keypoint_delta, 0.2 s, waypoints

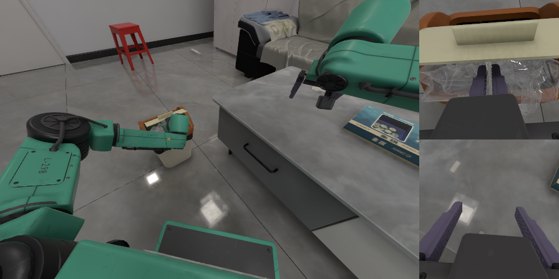R 302 237 376, 29 81 51, 87 0 -50, 80. L -211 491 511, -45 66 60, 80 1 60, 8. Camera 824, 0 75 66, 100 0 0

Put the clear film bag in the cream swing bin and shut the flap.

R500500500 L493532508487478513495479518
